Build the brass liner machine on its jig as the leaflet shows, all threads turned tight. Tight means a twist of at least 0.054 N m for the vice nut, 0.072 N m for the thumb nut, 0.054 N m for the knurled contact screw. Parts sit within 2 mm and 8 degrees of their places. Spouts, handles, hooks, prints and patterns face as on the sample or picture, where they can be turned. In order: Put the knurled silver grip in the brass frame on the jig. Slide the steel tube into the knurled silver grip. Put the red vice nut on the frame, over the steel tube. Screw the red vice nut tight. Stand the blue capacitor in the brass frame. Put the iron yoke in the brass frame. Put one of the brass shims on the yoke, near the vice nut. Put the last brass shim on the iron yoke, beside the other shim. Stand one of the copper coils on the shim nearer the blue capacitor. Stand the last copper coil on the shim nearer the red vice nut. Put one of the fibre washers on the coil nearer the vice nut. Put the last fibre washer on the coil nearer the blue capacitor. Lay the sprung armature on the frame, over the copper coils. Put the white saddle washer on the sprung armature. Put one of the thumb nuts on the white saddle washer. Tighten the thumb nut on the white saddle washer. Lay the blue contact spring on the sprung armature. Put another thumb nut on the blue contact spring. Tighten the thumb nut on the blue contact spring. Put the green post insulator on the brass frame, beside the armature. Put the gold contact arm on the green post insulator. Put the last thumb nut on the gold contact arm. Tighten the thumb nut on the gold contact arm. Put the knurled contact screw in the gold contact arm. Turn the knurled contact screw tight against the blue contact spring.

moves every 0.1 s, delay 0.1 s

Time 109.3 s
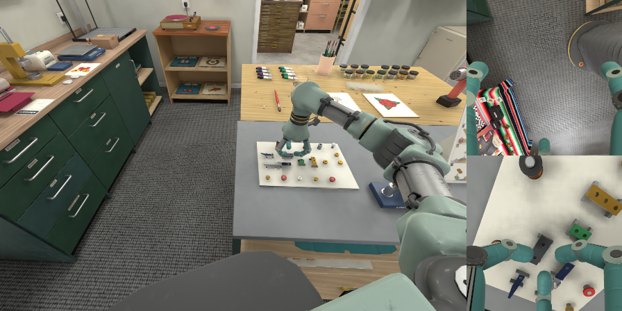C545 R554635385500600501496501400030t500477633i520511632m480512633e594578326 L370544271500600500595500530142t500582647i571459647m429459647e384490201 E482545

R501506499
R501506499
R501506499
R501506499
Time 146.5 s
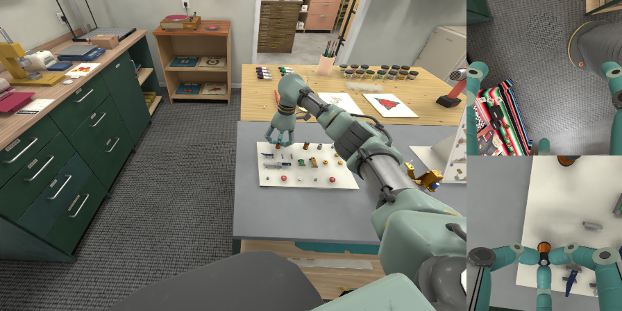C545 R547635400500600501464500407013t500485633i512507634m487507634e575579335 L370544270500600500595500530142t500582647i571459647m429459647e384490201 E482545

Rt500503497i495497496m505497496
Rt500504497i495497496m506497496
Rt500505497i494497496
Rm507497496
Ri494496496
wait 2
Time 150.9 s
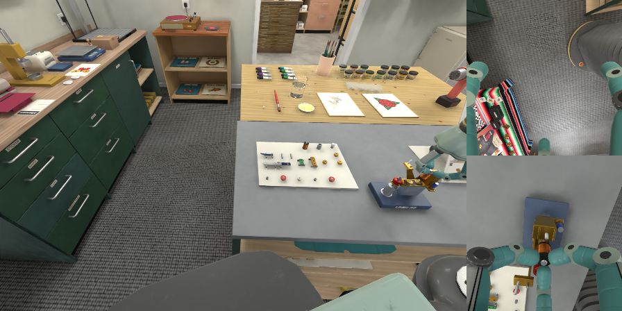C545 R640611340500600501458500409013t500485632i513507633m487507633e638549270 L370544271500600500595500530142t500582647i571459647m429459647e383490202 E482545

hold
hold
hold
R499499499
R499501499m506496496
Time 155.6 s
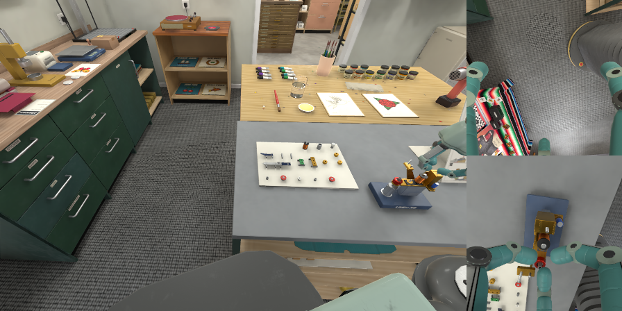C545 R639607341497600501458500409019t500482632i515508633m485509633e638548270 L370544271500600500595500530142t500582647i571459647m429459647e383490202 E482545

R499487499
R497477501
R485474511
R470479524
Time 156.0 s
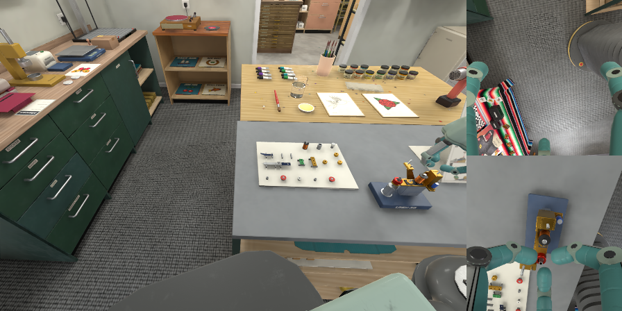C545 R639603341497600501458500409020t500482632i515509633m485509633e638548270 L370544271500600500595500530142t500582647i571459647m429459647e383490202 E482545

R456492536
R449502543500500499500
R446509546
R445510546500500499500
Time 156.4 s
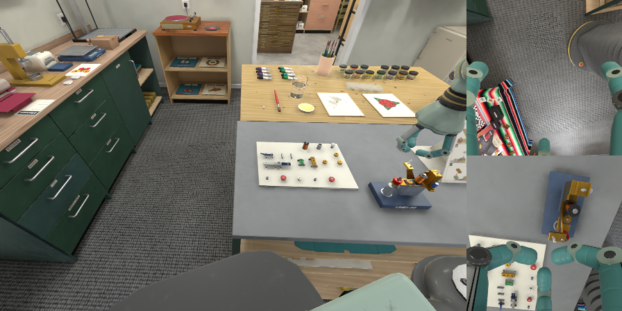C545 R625600354498600501458500409020t500482632i515509633m485509633e635552282 L370544271500600500595500530142t500582647i571459647m429459647e383490202 E482545

R446511545
R447514544e466520552
R448518544e463518549
R448522543500500499500e459517548
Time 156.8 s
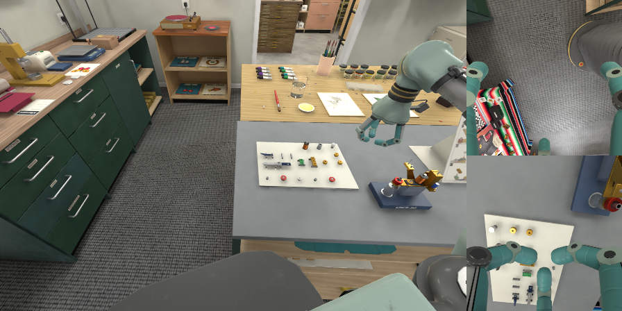C545 R604606372498600500458500409020t500482632i515509633m485509633e622562305 L370544271500600500595500530142t500582647i571459647m429459647e384490202 E482545

R448525543
R449526542
R450527542
R452526540501500499500
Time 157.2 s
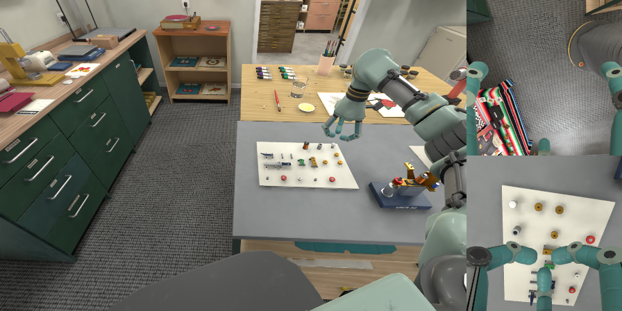C545 R589614385499600499458499409020t500482632i515509633m485509633e611567317 L370544271500600500595500530142t500582647i571459647m429459647e384490201 E482545

R458527534
R467527527
R481525515
R492521506
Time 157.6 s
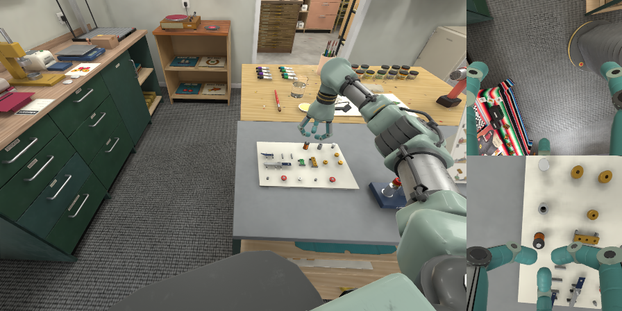C545 R575624397500600500458500409020t500482632i515509633m485509633e594572328 L370544270500600500595500530142t500582647i571459647m429459647e384490201 E482545

R499513500
hold
hold
hold
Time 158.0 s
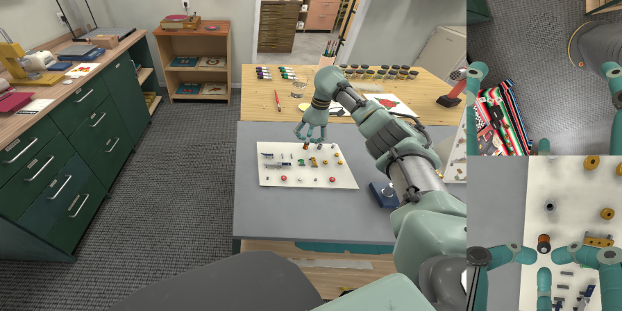C545 R574629398500600500458500409020t500482632i515509633m485509633e590575330 L370544270500600500595500530142t500582647i571459647m429459647e384490201 E482545

hold
hold
hold
R501498498
hold
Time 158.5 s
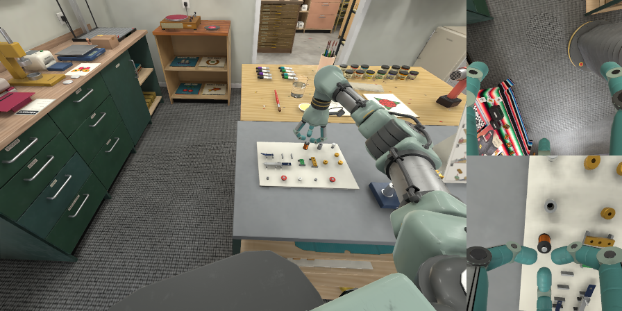C545 R574629399500600500458500409020t500482632i515509633m485509633e590575330 L370544270500600500595500530142t500582647i571459647m429459647e384490201 E482545

hold
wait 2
R501501498
R501503498
R501505498
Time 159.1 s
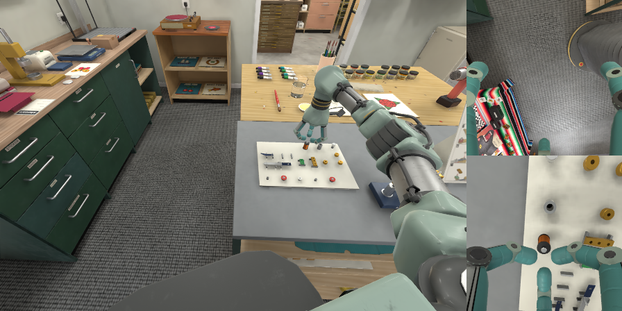C545 R574629398500600500458500409020t500482632i515509633m485509633e591575329 L370544270500600500595500530142t500582647i571459647m429459647e384490201 E482545

R501505499
R501506499
R500506499
R500506498
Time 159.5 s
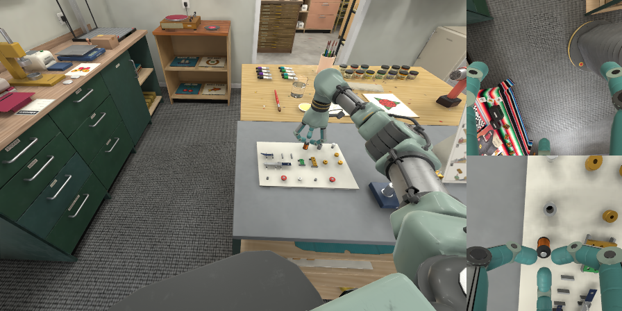C545 R575632398500600500458500409020t500482632i515509633m485509633e590576329 L370544270500600500595500530142t500582647i571459647m429459647e384490201 E482545

R499506498
R500506498
R500505499
hold
